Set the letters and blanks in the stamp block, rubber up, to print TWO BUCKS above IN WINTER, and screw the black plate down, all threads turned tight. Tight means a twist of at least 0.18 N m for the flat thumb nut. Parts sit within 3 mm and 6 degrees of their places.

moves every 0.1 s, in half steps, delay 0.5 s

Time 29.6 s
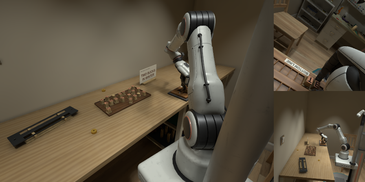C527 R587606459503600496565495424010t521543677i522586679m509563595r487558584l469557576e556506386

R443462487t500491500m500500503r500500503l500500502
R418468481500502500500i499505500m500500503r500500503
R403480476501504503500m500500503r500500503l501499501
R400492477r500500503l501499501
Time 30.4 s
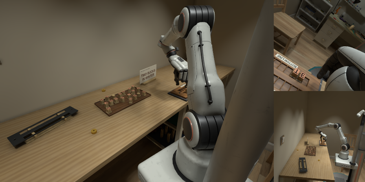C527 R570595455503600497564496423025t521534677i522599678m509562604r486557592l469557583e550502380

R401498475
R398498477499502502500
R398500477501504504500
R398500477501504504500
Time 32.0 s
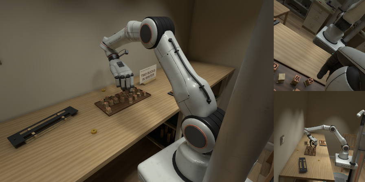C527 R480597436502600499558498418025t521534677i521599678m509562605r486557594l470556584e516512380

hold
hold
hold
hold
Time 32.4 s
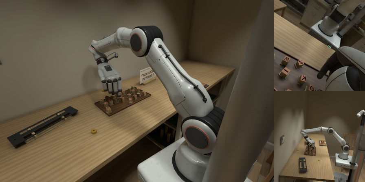C527 R467601433502600499557499418025t521534677i521599678m509562605r486557594l470556584e510517381

hold
R506500502
hold
hold
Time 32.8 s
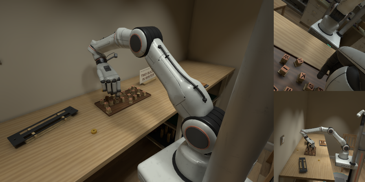C527 R466601433500600499557499418025t521534677i521599678m509562605r486557594l470556584e510518381

hold
R504506499t500506500i500495500
R508514502t500511500i500490500
R508518502t500512500i501489500
R504518501t500510500i501489500
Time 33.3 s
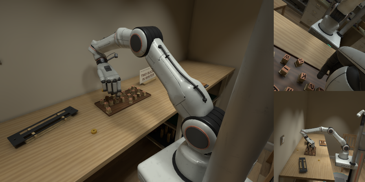C527 R466601433500600499557499418025t521534677i521599678m509562605r486557594l470556584e510517381

R504518499t501507498i501492498m500500499r500500499l500500499
R503516499t499500500i500499500m499500500r500500499l500500501
R503512499t500501499i500498499l500500501
R502508501t501514496i502486496m500500497r500500497l501500498
R502504501t503527490i504474490m501500495r500500496l501500496
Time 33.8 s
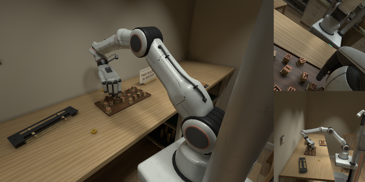C527 R467604434500600499557499418011t522544677i522590678m509562605r486557594l470556584e510518382

Rt503532488i505469487r500500496
R503500499m500500495r500500496l501501496
R503498499t504529489i502471488m500500496r500500496
R503488499t509525490i493475488m500500496r500501496l501501497
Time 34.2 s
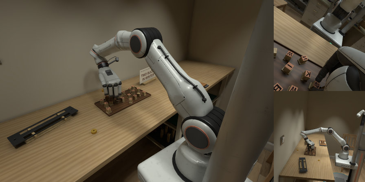C527 R467607434500600499557499418005t521547676i523585678m508562605r486557593l470556585e510519382

R506476500t513521493i491478490m500500496r500501496l500501497
R520460504502494501500t515518494i495480491m500500496r500501496l500501497
R537448509502484501500t513518494i499483493m500500496r499501496l500501497
R558448514500474500500t508517494i502486495m500500496l500501497
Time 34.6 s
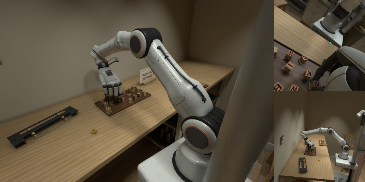C527 R467608434500600499557499418000t516553674i536579677m509562599r486557588l470556579e510519383

R576456519499468497500t503515495i501487496m500501496r499502498
R585474522499464497500t501516495i502486495r500502498l500501498
R585490522501462498500t501519494i503482494
R585498522501462496500t500519494i503481493r500502499
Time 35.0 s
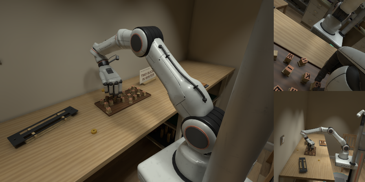C527 R469603435500600500558500419001t520549676i523582677m509562594r486558584l470558576e511517381

R587500523501462496500t500520494i503480493
R587500523501462496500
R585498522501464496500
R585498522501464496500t501518494i503481493
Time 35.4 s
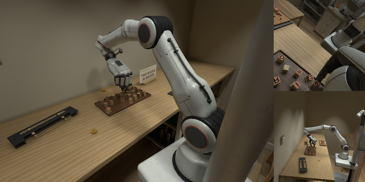C527 R484594438499600500575500434002t526550676i522584678m509563589r486559580l469559573e518509377

R585498522501462498500t501517495i503483494
R585498522501462498500t501515495i503484494
R585498522501464496500i503484495
R585498522503464497500t500514495i502485495
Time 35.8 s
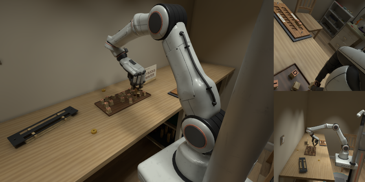C527 R502594444499600500591501459002t524550676i522583678m509564589r486561580l469559572e527501371

R587498523503462497500
R585496522501462496500
R583496522501462498500t502515496i503484495
R587498523503462499500t502516495i503483494
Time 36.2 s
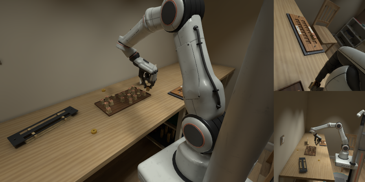C527 R523594449499600499599500489002t524550676i523583678m509564589r486561580l469559572e537494362

R588498521503462497500
R586498520503462497500
R583498522503464499500i502484494
R583504522503464499500
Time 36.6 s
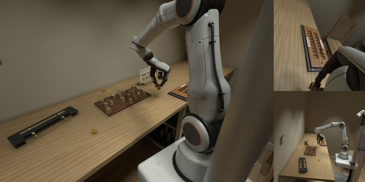C527 R539594454500600499599500514002t523550676i522583678m509563589r486561580l469559572e544491356

R576510519503468497500
R557512513503476497500
R535508509503484499500
R517504505503492499500
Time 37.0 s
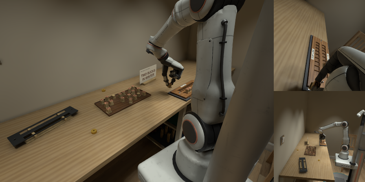C527 R560594459500600499589500545002t523550676i523583678m509563589r486561580l469559572e551488346

R506500502
hold
hold
Rt501517495i503483494
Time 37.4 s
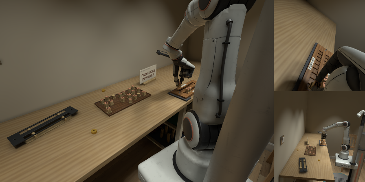C527 R574597463500600500578500563002t523550676i522583677m509563589r486561580l469559572e554488345

hold
R499500497
hold
hold
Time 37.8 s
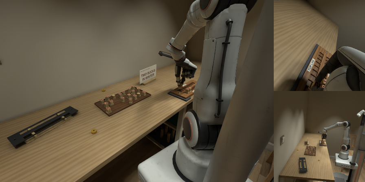C527 R575597464501600501576499565002t523550676i522583677m509563589r486561580l469559572e554488345

Rt501516495i502484495
hold
hold
R501512498503498503500t502514496i503485495
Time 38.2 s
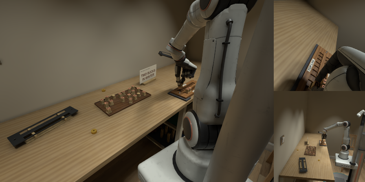C527 R575597464501600501576499565002t522550676i523583677m509563589r486561580l469559572e554488345

R499526497505496506500t501513496i502486495m500501500
R501530498505496506500t501512497i502487496
R500528500t502511497i502488496
R501522498
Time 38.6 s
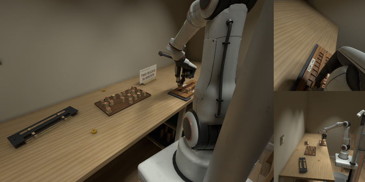C527 R575597464501600501576499565002t522550676i522583678m509563589r486561580l469559572e554488345

R501516498
R501510498i501489496
R500506500
R498502499
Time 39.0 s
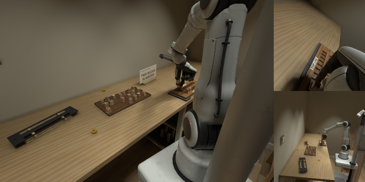C527 R575603464497600503575500567003t521549676i523583678m509564589r486561580l469559572e554488346

Rt502513496i502488496
R501502498t501514496i502486496
Rt502514495i503485495
Rt502511497i502489497
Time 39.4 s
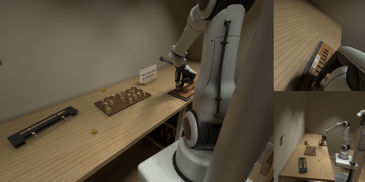C527 R575606464497600503575500567003t522549676i522583677m509564589r486561580l469559572e554488347

R500500500t500504499i500496499
Rt500499500i499501500
Rt500499500i500501500
Rt500498500i500502500
Rt500498500i499502500
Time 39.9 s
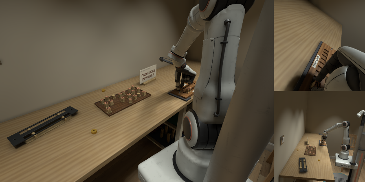C527 R575606464498600504575499567004t522549676i523583678m509564589r486561580l469559572e554488347

R501498498t500497500i499503500
Rm500499502r500499502l500499502
R501496498i500502500m500501505r500500505
R500486500t500499500m500499507r500498505l501497507
R496472501t500497500i499503500m499498511r500497509l501499504
R479460500500504500500t500492500i499508500l501498507
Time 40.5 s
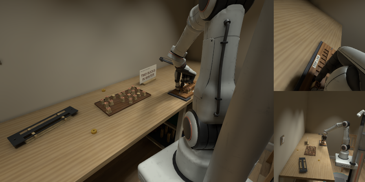C527 R575606464498600503575500567008t521546676i522586678m509564589r486561580l469559572e554488347

R460458502500510500500t500491500i499509500m499501505r500499507l501499506
R432466504498514499500m500500503r500500503l501498504
R413476504498518499500i500503500m500500503r500500502l500500502
R402486505498520499500r500500501l500500501
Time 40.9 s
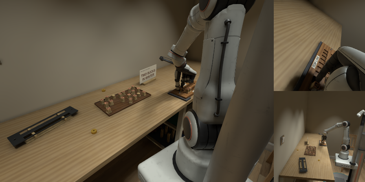C527 R575603464498600504575499566011t521543676i522590678m509563597r486558586l469557578e554488345

R400496506496520501500m500500502
R397500508496520501500
R401502507497520501500
R400502506497522501500
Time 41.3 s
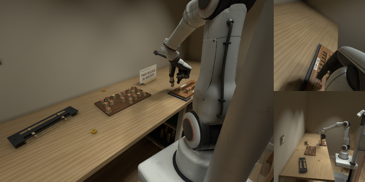C527 R564596464498600504580499560024t521535676i521598678m509562603r486557593l470555583e553488344

R400502505497522501500
R402508505497520501500
R400516506497520501500
R404524506495518503500
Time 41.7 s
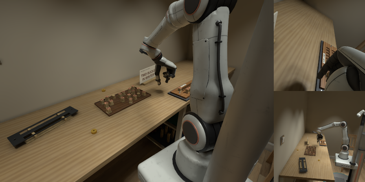C527 R543595466500600503588499547024t521535676i522599678m509562605r486557594l470555584e547490353

R415524505497518503500
R436518505497514501500
R458510501499508502500
R481504500
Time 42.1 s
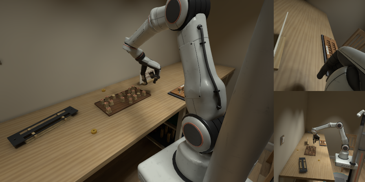C527 R518597467501600501596499529024t521535676i522599678m509562605r486557594l470555584e534497367

R498500499499500502500
R502500501
hold
Rt501502500i500497500
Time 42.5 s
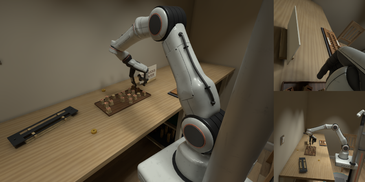C527 R503601468501600500598499519024t521535676i522599678m509562605r486557594l470555584e525504375

R501506503500496500500t500508500i500491500
R503514505500492500500t500511500i500488500
R503520505500492500500t500511500i501488500
R501520503t500508500i500494500
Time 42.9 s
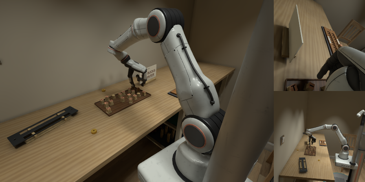C527 R503601468500600499598500519024t521535676i522599678m509562605r486557594l470555584e525504375

R502518501502498501500t500502500i500496500
R503516499t500502500
R503512499t500504499i501493498m500500499r500500499
R501508498t501511497i502487496m500499495r500500496l501501497
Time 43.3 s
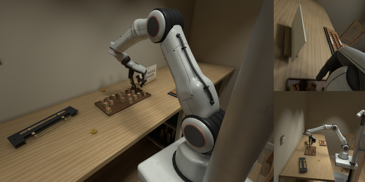C527 R503604470500600499597500523008t521545676i522587678m509562605r486557594l470555584e525505376

R501504498t502515495i503484494l501501496
Rt501513496i502487496m500500495r500500496
Ri502487496m500500495r500500496l501501497
R501498498t501513496i502486496r500500496l501501497
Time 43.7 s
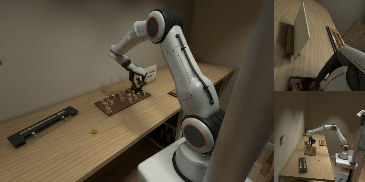C527 R503607470500600500597500524005t521547677i522584679m509562606r486557594l470555584e524505376

R503490499m500500496r500501496l500501497
R506476500499498502500t502512497i502487496m500500496r500501496l500501497
R523458501500496500500t502511497i502489496m500500496r499501496l500501497
R544448499500494500500t501509498i501491497m500500496r499501496l500501497
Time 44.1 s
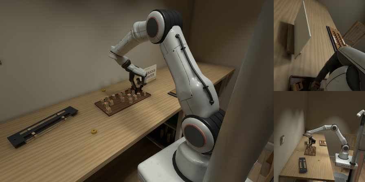C527 R503608470500600500597500524002t521549676i522582678m509562599r486557588l470557580e524505376

R570450499500492500500t501508498i501492498m500500496l500501497
R590456499500488500500t501507498i501493498m500501497r500502498
R601472500500488500500m500501497r500502498
R602488500501488498500t501506498i501494498m500501499r500502499
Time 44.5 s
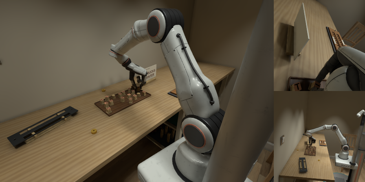C527 R504605470500600499597500525003t521548676i522582678m509562595r486558584l470558576e525505375

R602498502501486498500t501505499i501495499l500500501
R602500500501486498500m500500502r500500501
R605498499503488499500t501508498i501493498m500500501
R601498500503488497500t501507499i501493498l501500500
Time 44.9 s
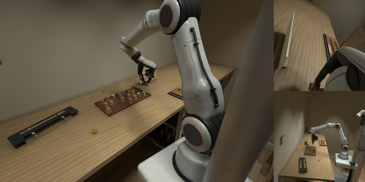C527 R523594470499600499594501533004t522547676i522582678m509563590r486560580l469559573e537496366

R602498500501486496500t500505499i500495498
R602498500501486496500t500504499i500496499m500500502r500500501l501499501
R601498500503488499500t500503499i500497499m500499504r500499503l501498503
R602500500503488499500t500502499i500498499m500499505r500499504l501498504
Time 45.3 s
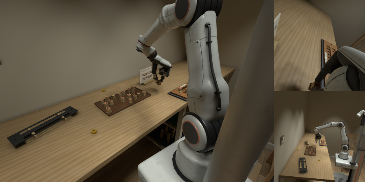C527 R543594470499600499591501542004t522547676i523583679m509563590r486560581l469559573e544493361

R604500501501486498500m499499505r500499504l501499504
R601500500501486496500t500503499m499500504r500499504
R601506500503488497500t501507498i501494498r500499502
R590510501503490499500t501510497i502490497m500500499r499500499l500500499
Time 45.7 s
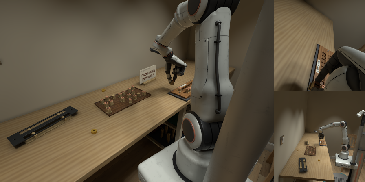C527 R565594471500600500586500552004t522547677i522583679m510563592r486560582l469559574e550490355

R569512501501492498500t501514496i502486496m500500496r499501496l500501497
R544508501501494496500t501515496i502484495
R521504500t501516496m500500496r500501496l501501497
Rt501514496i502486495m500500496r500501496l500501497
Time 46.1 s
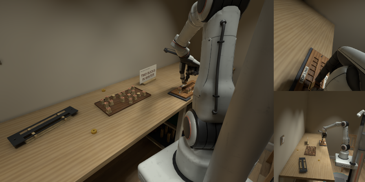C527 R590595471500600500579500561004t522547676i522583678m509562598r486558587l470557579e556489352

Rt501512496i502488496m500501496l500501497
Rt501510497i501491497m500501497r500502498
R500502500t501507498i501493498m500501498
R500512500r500501499
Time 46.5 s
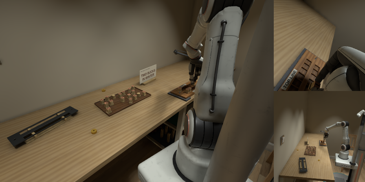C527 R601597471501600500576499565003t522548676i522582678m509563594r486559583l469558575e559490353

R500524500500502500500
R498530499
R499528497i501493498
R501522498
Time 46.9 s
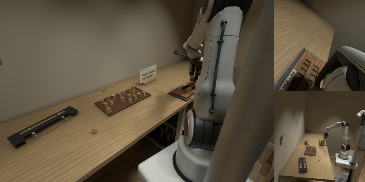C527 R601597471501600501576498565003t522548676i522582678m509564590r486560580l469559573e559490353

R500514500
R500510500
R501506498t500506499
hold
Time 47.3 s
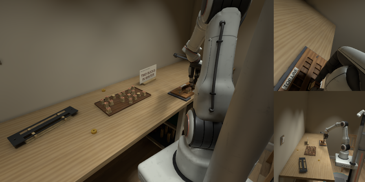C527 R601603471501600500577499564004t522548676i522582678m509564589r486561580l469559572e559491356

Rt501507498
R499502497t501507498i501495498
Rt501506498m500500501r500500501l501500501
Rt500504499i500496499
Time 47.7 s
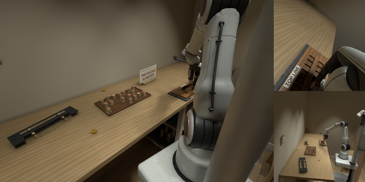C527 R601606471501600501577498564004t522547676i522582678m509564589r486561580l469559572e560491357

Rt500501500i500498500r499500500l500500501
R499500497t500499500i500500501m500500499r500500499l500500499
Rt500498500i500501500l500500499
Rt500498500i500501499
Rt500497500i499502499
Rt500497500i499503500
Rt500498500i499505500m500500503r500499502l500499502
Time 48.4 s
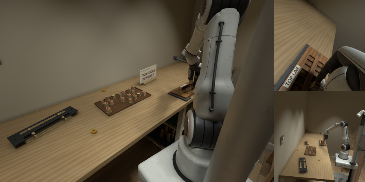C527 R601606471501600501577498564006t522547676i522584679m509564590r486561580l468559573e559491357

R499496497t500501500m500498507r500499505l501498505
R499484497m500496508r500498505l502496506
R496470499t500498500i500503500m499500507r500498509l501498507
R480460498502504501500t500492500i500508500m499501506
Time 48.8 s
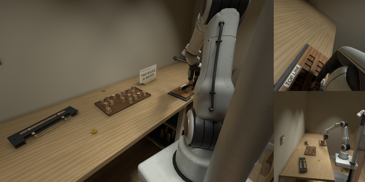C527 R601606471501600501577499564009t521544676i522585678m509564589r486561580l468559572e559491357

R458458495500506500500t500491500i500509500m500501506r500499506l501500505
R432464491500508500500m500499505
R411474489500510500500t500497500m500500503r499500503
R401488488498512499500m500500502l500500501
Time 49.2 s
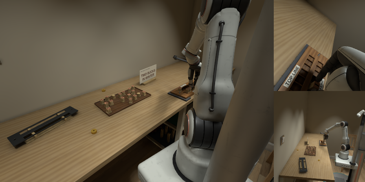C527 R600603471501600501577499564010t521544676i522590678m509561597r486558586l470555579e559491356

R399496489497514501500r500500501l500500501
R400500490499512502500m500500501
R399500489499512502500
R397500489497512503500
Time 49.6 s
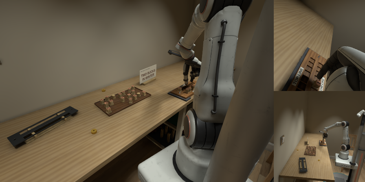C527 R587596470502600502581498559024t521535676i522599678m509562604r486557593l470555584e555489351

R399502489497512503500
R399502487497512503500
R399502487499512504500
R399500489499512504500
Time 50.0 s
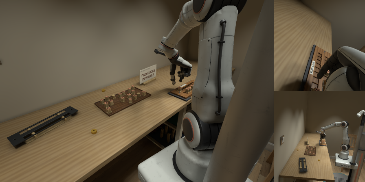C527 R568595468502600502586497552025t521534676i522599678m509562605r486557594l470555584e552489351

R401500488497512501500
R399502487497512501500
R399502487497514503500
R401508488497514503500
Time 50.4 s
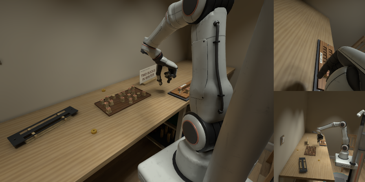C527 R545595465502600501590498543025t521534676i522599678m509562605r486557594l470555584e547490355

R400516490499512504500
R405520489499510504500
R413520490499510502500
R433518492499508502500
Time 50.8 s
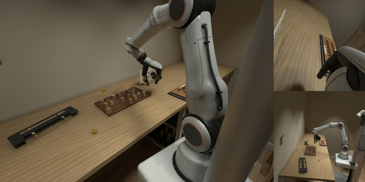C527 R523595463502600501594498534025t521534676i522599678m509562605r486557594l470555584e539493360

R458512495499506504500
R482504497
R496502499499500502500
hold
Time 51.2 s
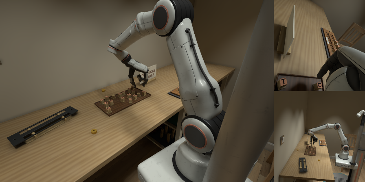C527 R502598461501600500597499525025t521534676i522599678m509562605r486557594l470555584e529499367

hold
hold
hold
hold
